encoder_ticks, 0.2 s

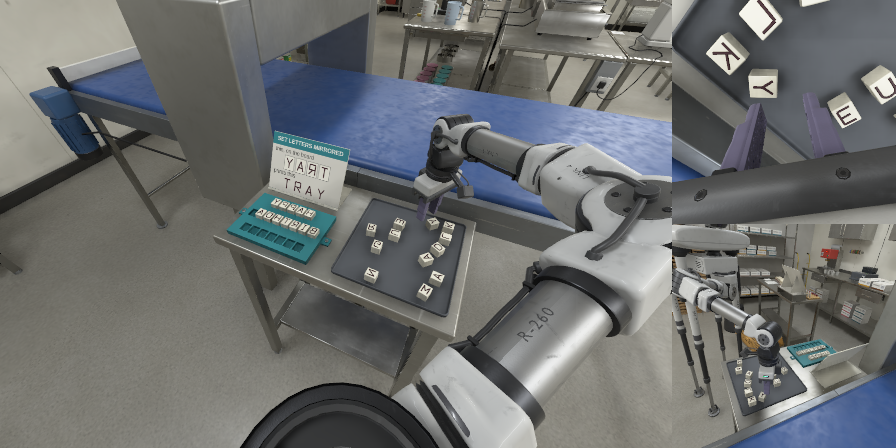R joints 60 110 -109 82 -67 74 159, 790 -217 56, 1 0 -100, -60 80 -1, 35. Torso joints 606. Base. Head 2 46. Camera 251 2 559, 70 2 -72, 3 -100 0
2731,3302,804,2982,1289,2892,3855,35,606,0,0,2048,2068,2569

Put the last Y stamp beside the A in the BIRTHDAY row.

2736,3301,787,2962,1297,2885,3927,35,606,0,0,2048,2068,2569
